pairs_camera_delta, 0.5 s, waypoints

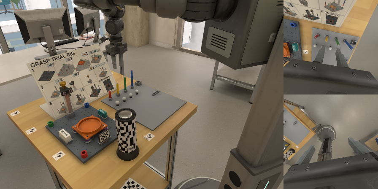R 501 -428 895, 1 85 53, 94 -19 28, 110. L -131 -160 1038, 1 85 52, 69 -39 62, 34. Base. Camera 601, -1 -85 -53

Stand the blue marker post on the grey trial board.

R: position x=+0 y=+0 z=+0 rotation rx=+0.1 ry=+0.0 rz=+0.0 | L: position x=+70 y=-7 z=+79 rotation rx=+0.3 ry=-1.3 rz=-0.8 | base forward=+0 left=+0 turn_left=+0.0
